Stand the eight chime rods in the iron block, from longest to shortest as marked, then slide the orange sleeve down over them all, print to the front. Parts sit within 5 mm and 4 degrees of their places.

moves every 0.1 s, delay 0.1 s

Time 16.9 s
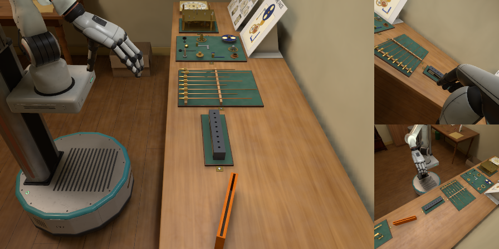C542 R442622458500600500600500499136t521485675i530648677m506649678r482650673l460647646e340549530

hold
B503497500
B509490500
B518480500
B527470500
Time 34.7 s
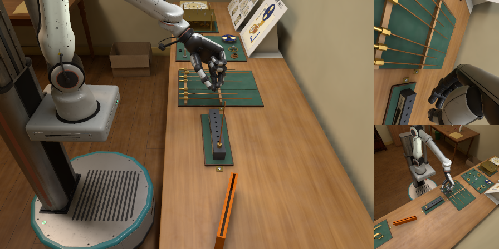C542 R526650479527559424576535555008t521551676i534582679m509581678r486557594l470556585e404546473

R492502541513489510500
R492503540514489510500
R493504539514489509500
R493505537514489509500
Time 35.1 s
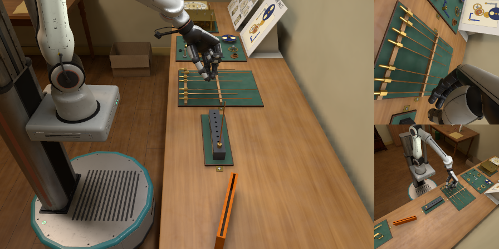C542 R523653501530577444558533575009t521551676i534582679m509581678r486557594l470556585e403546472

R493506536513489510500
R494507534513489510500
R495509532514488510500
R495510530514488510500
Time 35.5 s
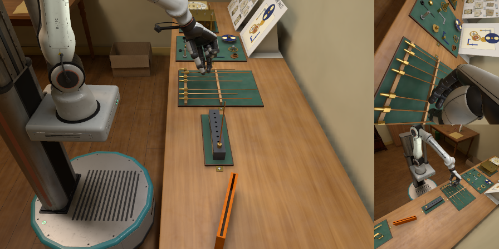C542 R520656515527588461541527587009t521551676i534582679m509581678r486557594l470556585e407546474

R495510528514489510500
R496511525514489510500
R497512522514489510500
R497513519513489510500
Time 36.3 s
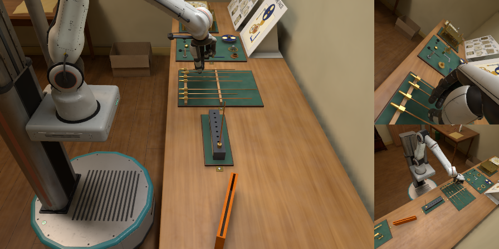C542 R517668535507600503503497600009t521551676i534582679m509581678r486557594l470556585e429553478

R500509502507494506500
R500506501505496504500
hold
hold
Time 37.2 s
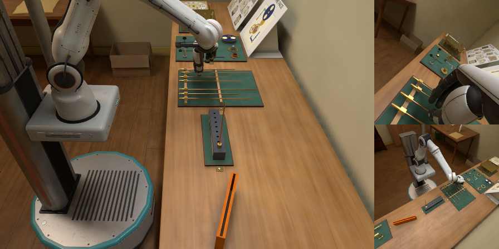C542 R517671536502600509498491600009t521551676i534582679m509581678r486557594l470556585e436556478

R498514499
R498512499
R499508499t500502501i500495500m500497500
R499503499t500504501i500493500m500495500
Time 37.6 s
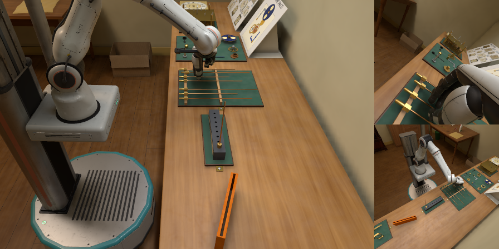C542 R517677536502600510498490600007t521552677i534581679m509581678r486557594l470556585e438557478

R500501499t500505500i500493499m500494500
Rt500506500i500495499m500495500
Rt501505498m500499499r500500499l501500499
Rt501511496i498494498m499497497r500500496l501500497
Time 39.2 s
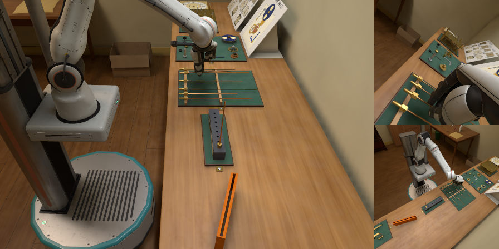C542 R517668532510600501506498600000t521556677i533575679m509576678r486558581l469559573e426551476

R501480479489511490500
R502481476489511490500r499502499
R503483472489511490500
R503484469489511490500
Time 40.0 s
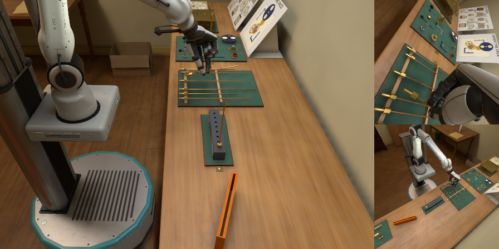C542 R521654506530589465542521588000t521556677i533575679m509576678r485561579l469559572e401545471

R507490459488511490500
R508491458487511490500
R507492458487510491500
R507493459488510491500
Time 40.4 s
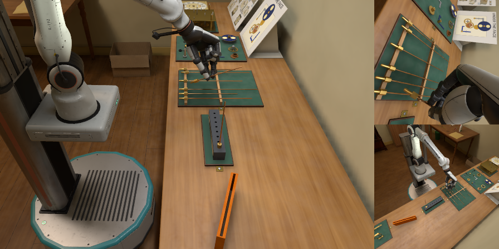C542 R525649488535576446559527576000t521556677i533575679m509576678r485561579l469559572e396545469

R507494458488511491500
R507495459488511491500
R507496459488511490500
R507497458487511490500
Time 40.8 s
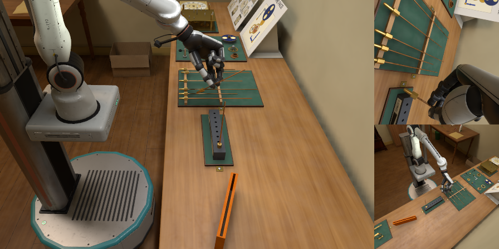C542 R528646469533563429574529561000t521556677i533575679m509576678r485561579l469559572e397545469

R506499458487511490500
R506500460487511490500
R506501462487511490500
R505502464487511490500
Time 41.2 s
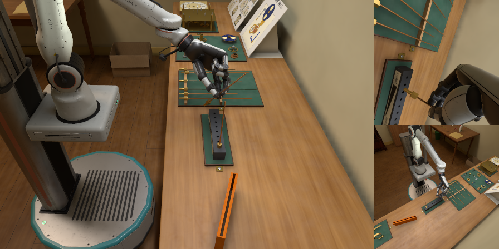C542 R531645451528545415587527542000t521556677i533575679m509576678r485561579l469559572e404546471

R504503466487512490500
R503503469488511490500
R503505472488511490500
R502506474487511491500
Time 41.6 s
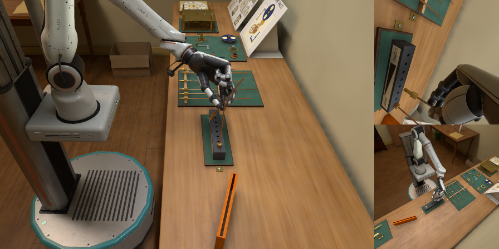C542 R532645437518528405596518523000t521556677i533575679m509576678r485561579l469559572e417548473

R501507477487511491500
R499508481487511490500
R497508485488510491500
R497508489490509493500
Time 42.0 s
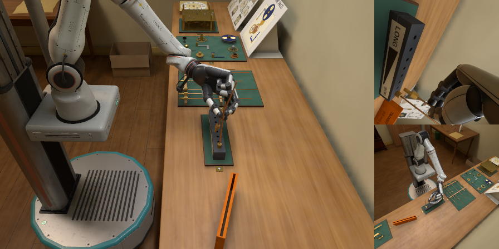C542 R532647427504510401600507505000t521556677i533575679m509576678r485561579l469559572e434555477

R498505493492507495500
R498504496494505497500
hold
R498500499
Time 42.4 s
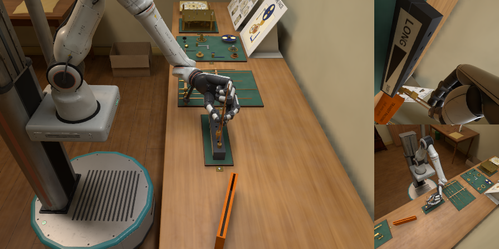C542 R531649425495501400600500495000t521556677i533575679m509576678r485561579l469559572e442560478

hold
hold
R500501500499500498500
R500503500498500496500
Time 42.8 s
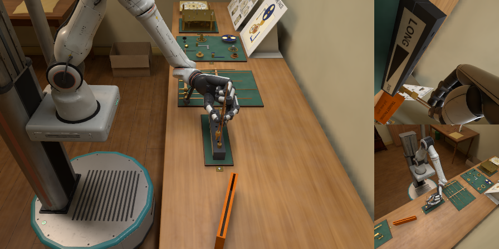C542 R531649425495500400600500495000t521556677i533575679m509576678r485561579l469559572e443560479

R500504501498500496500t501515495i498491496m499492496
R500503501498500497500
R500501500
hold
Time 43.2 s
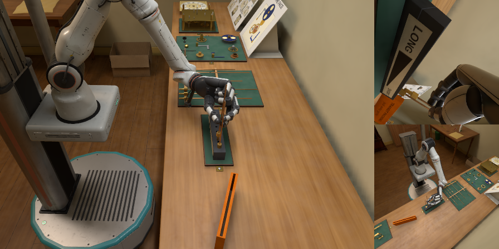C542 R531651425495498400600495495000t520556677i533575678m508576678r485561579l469559572e446562479

hold
hold
R499500499498500500500
R499500499497500500500
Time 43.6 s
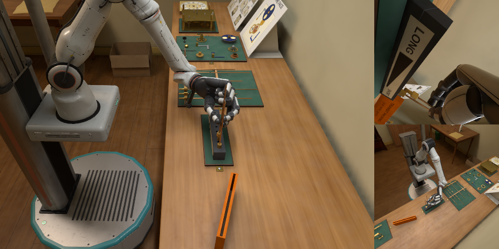C542 R531651425495496400600495495000t520556677i533575678m508576678r485561579l469559572e447563480

hold
R499499500
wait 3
R499500499
R500501499
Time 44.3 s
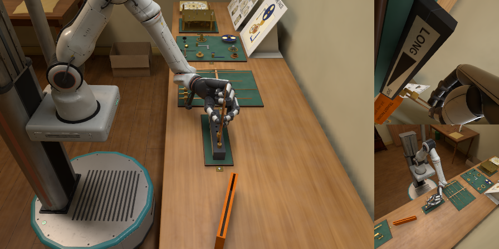C542 R531651425495495400600495495000t520556677i533575678m508576678r485561579l469559572e447564480

R500501499
R499502499
hold
R499502500
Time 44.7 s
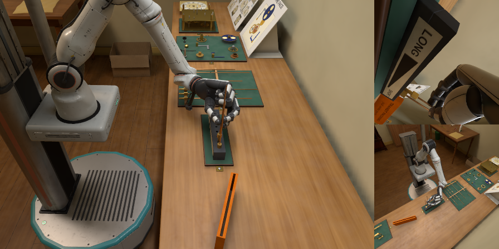C542 R531652425495495400600495495000t520556677i533575678m508576678r485561579l469559572e448564480

R499502500
R499502500
R499503499
R499504499
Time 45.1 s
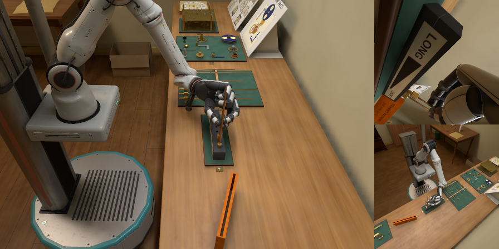C542 R531653425495495400600495495000t520556677i533575678m508576678r485561579l469559572e449565480

R499504500
R499504500
R499505500
R499504499
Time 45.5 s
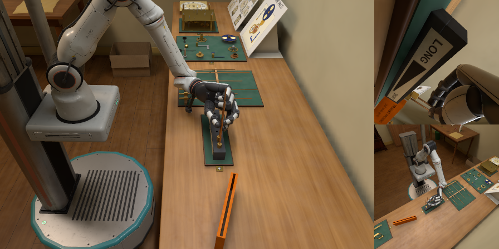C542 R531656425495495400600495495000t520556677i533575678m508576678r485561579l469559572e451566480

R499503499
R498503499
hold
R499500500
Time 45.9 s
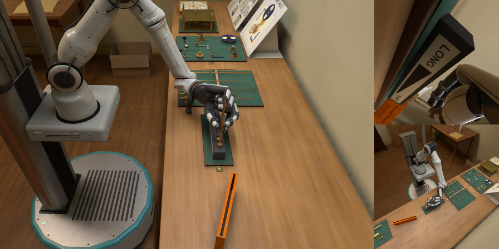C542 R531658425495495400600495495000t520556677i533575678m508576678r485561579l469559572e452567481

hold
hold
R499500499t502511496i499494498m500494496
Rt501504499i500498499m500498499
Rt500499500i500501500m500501500
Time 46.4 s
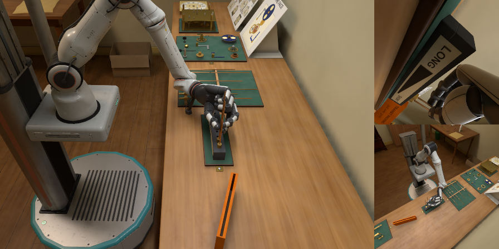C542 R531658425495495400600495495000t520555677i534575678m509576678r485561579l469559572e452567481

R499500500i500502500m500502501
R499497502t500499500i499502500m500502500
R499492504t500501500i499500500m499500500
R499485508t500497500i500503500m500503500
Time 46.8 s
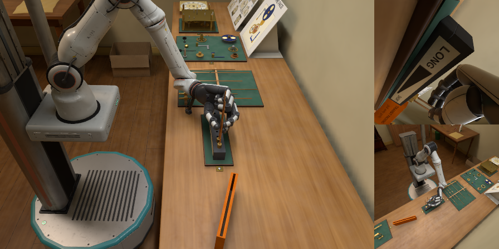C542 R531657426495495400600495495003t520553677i533577678m508579678r485561579l469559572e451567481

R499480511t501498500i500504500m500502500r500499502l500499502
R499477514501498501500m500503500r500498505l501498505
R499476516503496503500i500502500m500501500l501498504
R498477517506494505500r500498509l502496505
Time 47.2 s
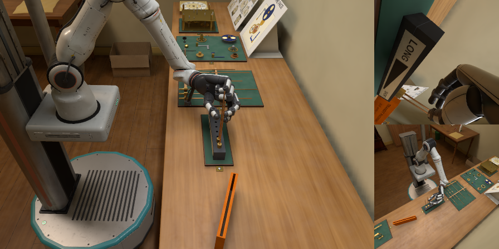C542 R531648432498496400600497499008t521551677i533581678m508581678r486559584l469557576e443560482

R497479516509492507500m501500500l501497505
R496481516510491509500r500499506l501498504
R495483517511490510500r500500503l501500503
R495485519512489510500r500500503
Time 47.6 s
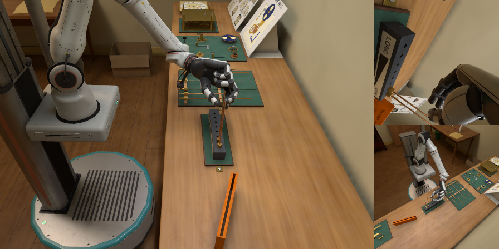C542 R531640440511510401599510512008t521551677i533581678m509581678r486557591l470554582e424551478

R494487520513489509500t501500500l500501502
R494488521512489510500
R494490521512489510500l500501502
R494491522512489510500
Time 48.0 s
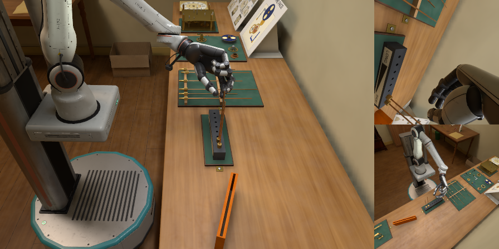C542 R530637450525528407593521531008t521551677i533581678m509581678r486558593l470555584e405546472

R494493523513489510500
R494495523513489510500
R494496523512490509500
R495497523512490509500
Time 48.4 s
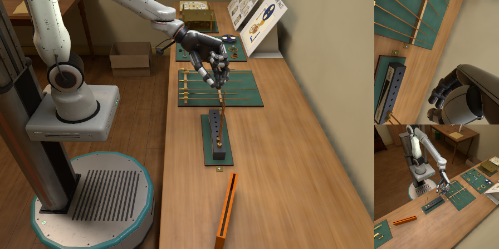C542 R527636461534547419582527550008t522551677i533581678m509581678r486557593l470556585e392545468

R495499522512490510500
R495501520511490509500
R496502520511491509500
R496504519510491509500
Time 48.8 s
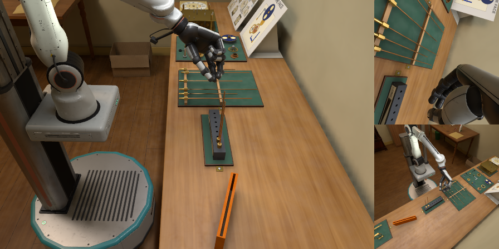C542 R525637471538563433570528566008t522551677i533581678m509581678r486557593l470556585e388545467

R496505518510491509500
R496506517510492509500
R496508518511491510500
R495511519511490510500
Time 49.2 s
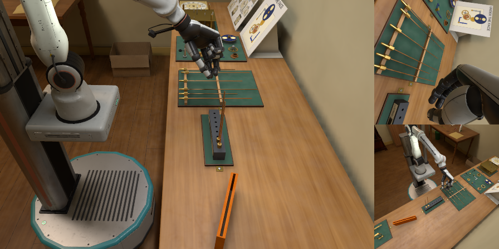C542 R523640482538578450554526580008t522551677i533581678m509581678r486557593l470556585e389545468

R495513519512490510500
R496514518512489511500
R497515517512489511500
R496518516512489511500
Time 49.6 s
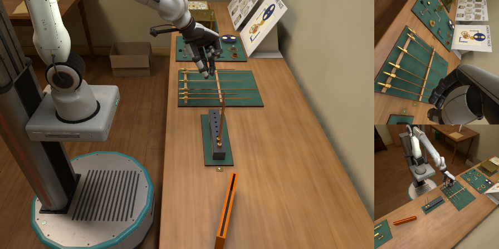C542 R522646490533588467538520590008t522551677i533581678m509581678r486557593l470556585e396545469

R497519514512489511500
R497520513512489511500
R498522512512489511500
R498524509512489511500
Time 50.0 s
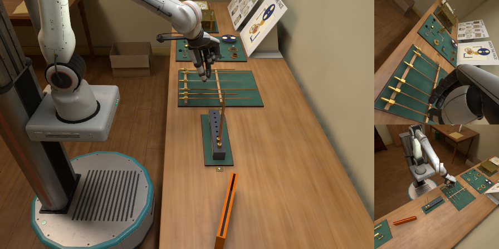C542 R520655497523596486520509598008t522551677i533581678m509581678r486557593l470556585e410547469

R499525507512489511500
R499525505512489511500
R499524503511491510500
R500522501509492509500
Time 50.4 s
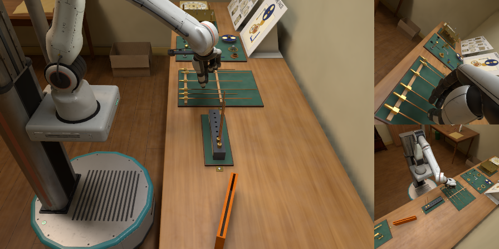C542 R520666501508599507502493600008t522551677i533581678m509581678r486557593l470556585e428552467

R500515500506494506500
R499509500504496504500
R498503500
hold
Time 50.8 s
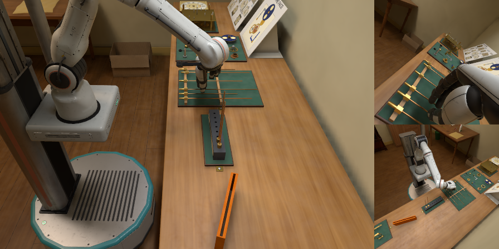C542 R519670502502599512498488599008t522551677i533581678m509581678r486557593l470556585e436556466

hold
hold
R499503499501500500500
R499508499502500500500
R499513499503501500500
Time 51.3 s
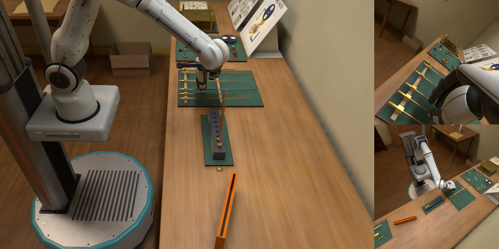C542 R519672502502599513498487599008t522551677i533581678m509581678r486557593l470556585e438556466

R499515499
R498512499501500500500
R498509500t500504500i500497500m500496500
R499504500t500506500i500495500m500494500
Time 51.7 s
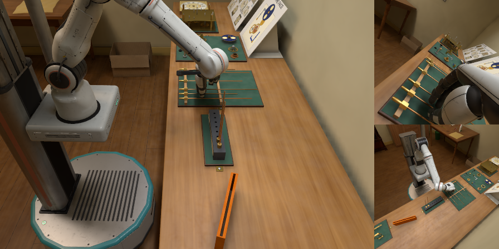C542 R519677502502599515498485599007t522552677i533581678m509580678r486557593l470556585e441558465

R500500500t500506500i500494500m500494500
Rt500501499m500498499
Rt500507498i500498499m499497498r500500499l501500499
Rt501513495i499496497m499495496r500500496l501500496
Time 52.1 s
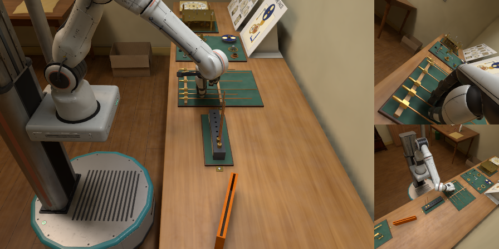C542 R520678502502599515498485599001t522554677i534576679m509577678r486557593l470556584e441558465

Rt501517494i498494497m499493497
Rm500493497r500500496l501501496
Rt501514495r500500496l501501496
Rt501510497i499494498m500495498l501500498
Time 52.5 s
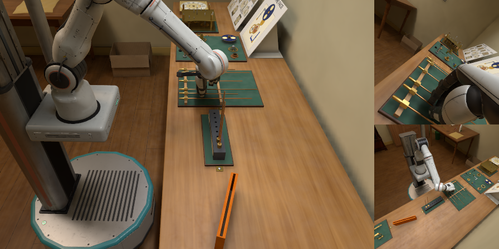C542 R520678502502599515498485599000t522557676i533577678m509577678r486557587l470557578e441558465

Rt500503499i500498499m499498499r500500501l500499501
R498499499t500499500i500501500m499501500r500500503
Rt500499500i500502500m500502500l500500502
Rt500499500i500502500m500502500
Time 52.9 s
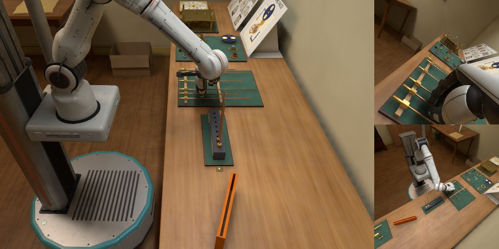C542 R519678501502599515498485599002t521555677i533579678m509578678r486557589l470556580e441558465

hold
Rt500503500i500497500m500497500r500500504l500500504
R500498500t500505500i500495500m500495500
Rt500503500i500495500m500495500
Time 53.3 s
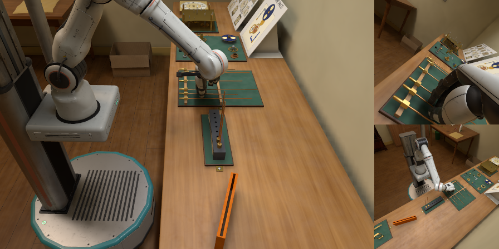C542 R519677502502599515498485599001t521555677i534578679m509577679r486557593l470556584e441558465

R500499500t500504498i500499499m500498498
Rt501511496i499497498m500497497r500500497l501500497
Rt502517494i498495497m500495496r500500496
Ri498493498m499493497r500500496l501501496
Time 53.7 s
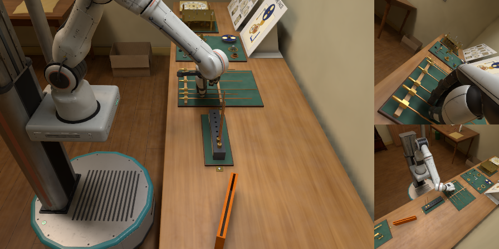C542 R520677502502599515498485599000t522557676i533578678m509577678r486557590l470556581e441558465

Rr500500496l501501496
Rt501514495i499493497r500500496
Rr500501496l500501497
R499496499r500501496l500501497
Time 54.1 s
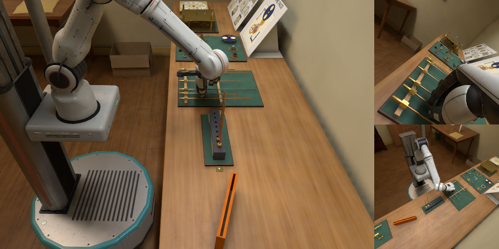C542 R520677502502599515498485599000t522557676i534578678m508577678r486558585l470557577e441558465

R499493499
R499488499499501499500r499501496l500501497
R499484498498502498500
R498480496496505497500
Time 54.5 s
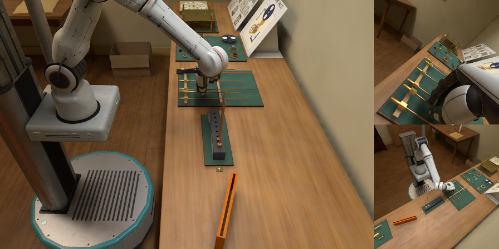C542 R520673501504599514499486599000t522557676i534578678m508577678r486558581l469559574e437556465

R499478493493507495500m500493496r500502498l500501498
R499479490491509493500
R500481488490511493500
R501482486489511492500
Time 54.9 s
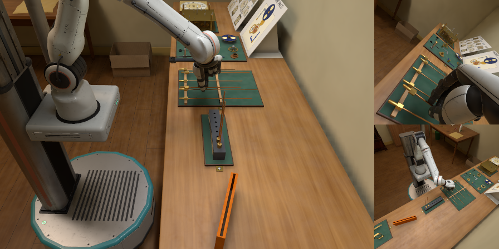C542 R520665496513599501513498599000t522557676i534578678m509577678r486560579l469560572e423550467

R502482485488511492500
R502483483488511492500
R503484481488511491500
R504485480488511491500
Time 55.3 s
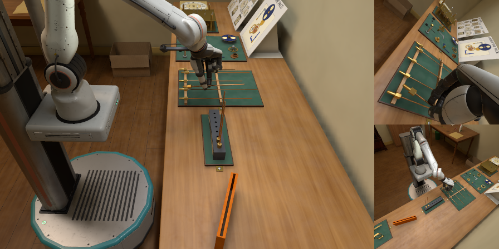C542 R522658488523595481530512595000t522557676i534578678m509577678r486560579l469560572e409546469

R505485480488511491500
R505487479488512492500
R505488478488511492500
R506489477488511491500
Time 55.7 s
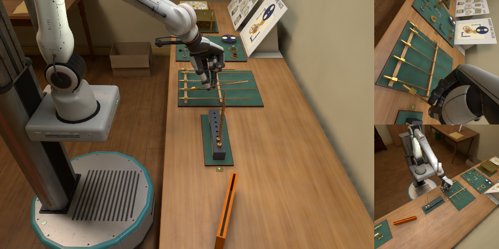C542 R525652478529587460548523585000t522557676i534578678m509577678r486560579l469560572e400545469

R506489477488511491500
R506491479488511492500
R506492480489510493500
R506494481490509493500
